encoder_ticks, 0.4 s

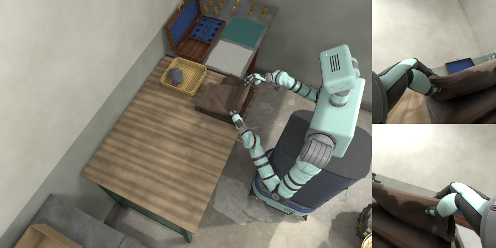R joints 3 14 0 125 69 -35 -5, 486 -150 893, 58 64 -51, 66 0 75, 3, tips 13 27 105, 18 43 106, 3 42 106. L joints 13 25 -24 122 13 -20 48, 486 56 894, 53 -70 -47, -66 0 -75, 2, tips 9 -26 104, 18 -40 105, 3 -42 107. Torso joints 190. Base. Camera 309 858 2148, 26 -43 -86, -89 -44 -5
2086,2204,2044,3467,2828,1647,1986,3,13,27,105,18,43,106,3,42,106,2194,2338,1771,3442,2197,1825,2598,2,9,-26,104,18,-40,105,3,-42,107,190,0,0,2048

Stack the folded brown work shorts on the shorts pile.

2072,2223,2024,3455,2872,1699,1916,0,17,64,86,15,20,94,4,29,98,2175,2338,1769,3434,2175,1869,2579,0,17,-63,86,14,-18,91,5,-26,98,190,0,0,2048
